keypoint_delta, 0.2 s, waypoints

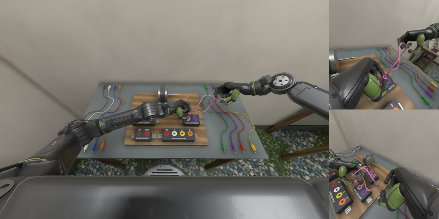R 259 432 341, -54 80 -25, -41 1 91, 11, tips 17 28 106, 18 65 107, 6 43 74, -10 40 66, -21 39 59. L 131 489 297, 76 60 -24, -31 1 -95, 2, tips 16 -34 107, 18 -57 109, 7 -46 62, -10 -44 55, -22 -42 50. Base. Head 0 56. Camera 582, 0 83 56, 100 0 0

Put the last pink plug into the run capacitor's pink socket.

R500500500502500496498500504t500500500i500500500m500500500r500500500l501500500 L500503500501501504498501495t503486492i503514491m500500500r500500500l501501501 B500500500 E500499
